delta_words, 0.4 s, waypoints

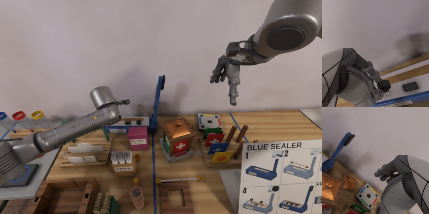R 192 258 389, 0 100 0, -10 0 100, 104, tips 9 -10 133, 25 112 135, 7 113 135, -11 113 131. L -237 539 555, -1 100 0, 30 1 -95, 3, tips 18 -44 133, 26 -68 136, 7 -58 133, -11 -46 61. Base. Head -6 40. Camera 669, 0 65 76, 100 0 0

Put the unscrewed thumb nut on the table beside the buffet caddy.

R right 0 tipaway 0 L right 6 up 29 near 16 cw 18 close 3t501492497i498508498m500501500r500499499 B500500500
